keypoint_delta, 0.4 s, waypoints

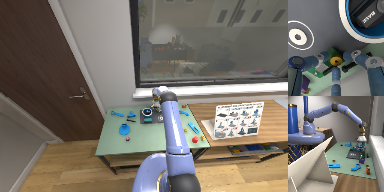R 136 767 655, 12 99 6, -32 -2 95, 31, tips 0 -23 147, 20 12 146, -20 12 146. Base. Camera 1623, 0 66 75, 100 0 0

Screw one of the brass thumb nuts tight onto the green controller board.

R506499497517498542462503478t500500500i499500500m500500500 B500500500
